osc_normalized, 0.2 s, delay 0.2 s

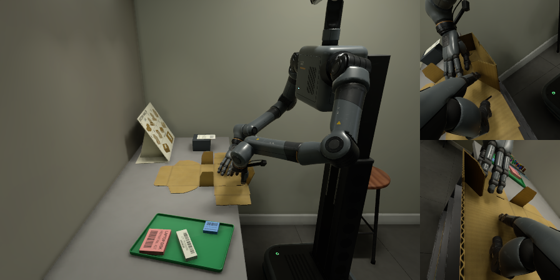R 409 -156 810, 1 -1 -100, 59 81 0, 57, tips 26 76 96, 33 143 96, 6 154 100, -22 144 96. L 408 90 847, 0 8 -100, 3 100 8, 63, tips 25 -71 104, 34 -146 93, 6 -155 98, -22 -144 97. Base. Camera 594 1114 1462, -4 -94 -35, -100 5 -2

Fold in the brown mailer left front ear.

[0.000, 0.000, 0.000, 0.000, 0.000, 0.000, -0.33, 0.000, 0.000, 0.000, 0.000, 0.000, 0.000, 0.000, 0.000, 0.000, 0.000, 0.000, 0.000, -0.011, -0.007, -0.005, 0.000, 0.000, 0.000, -0.31, 0.000, 0.000, 0.000, 0.001, -0.002, -0.006, 0.000, 0.000, 0.000, 0.000, 0.000, 0.000, 0.000, 0.000, 0.000]
